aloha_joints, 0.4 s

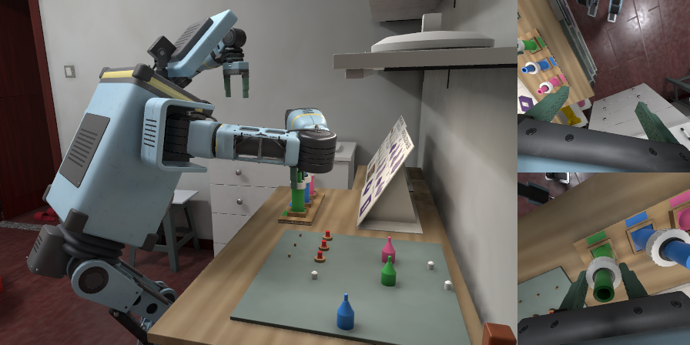R joints 110 51 -76 114 86 -98 126, 473 -241 123, 0 0 -100, 91 42 0, 51. L joints 146 24 -76 84 113 -115 68, 484 120 402, 0 0 -100, 0 100 0, 110. Torso joints 356. Base. Camera -384 -1179 476, 58 78 -24, 80 -60 -3
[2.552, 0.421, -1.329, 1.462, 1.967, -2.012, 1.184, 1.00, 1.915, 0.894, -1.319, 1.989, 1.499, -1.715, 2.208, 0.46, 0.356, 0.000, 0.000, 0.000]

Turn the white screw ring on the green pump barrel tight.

[2.553, 0.422, -1.329, 1.461, 1.968, -2.013, 1.184, 1.00, 1.906, 0.895, -1.307, 1.987, 1.501, -1.718, 2.944, 0.37, 0.355, 0.000, 0.000, 0.000]
